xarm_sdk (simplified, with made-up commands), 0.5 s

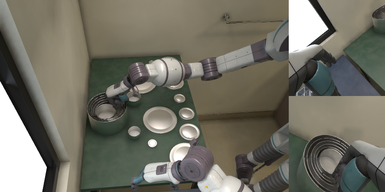R 832 -140 103, 1 0 -100, 100 0 1, 0, tips 29 54 100, 26 60 154, 8 54 93. L 599 324 213, 1 -1 -100, -100 1 -1, 119, tips 21 14 152, 30 -130 154, 5 -130 155. Base. Camera 607 755 1141, 6 -69 -72, -100 -9 0
right.set_servo_cartesian([832.4, -139.8, 103.4, 179.5, 0.0, 89.7])
right.set_gripper_position(0)
right.move_thumb(29.2, 54.1, 99.9)
right.move_index(25.9, 59.6, 153.6)
right.move_middle(8.3, 54.4, 92.8)
left.set_servo_cartesian([599.1, 324.5, 213.4, -179.6, -0.4, -90.4])
left.set_gripper_position(850)
left.move_thumb(21.3, 13.9, 151.8)
left.move_index(29.9, -129.6, 153.6)
left.move_middle(5.5, -130.2, 154.8)
base.move(0.0, 0.0, 0.0)

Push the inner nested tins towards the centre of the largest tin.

right.set_servo_cartesian([826.9, -141.6, 103.6, 179.7, 0.0, 89.7])
right.move_thumb(29.3, 55.2, 99.8)
right.move_index(25.1, 61.1, 154.4)
right.move_middle(8.5, 54.7, 93.3)
left.set_servo_cartesian([599.0, 324.6, 213.1, -179.6, -0.3, -90.4])
left.move_thumb(21.3, 13.5, 151.9)
left.move_index(30.0, -129.6, 153.6)
left.move_middle(5.2, -129.9, 154.9)
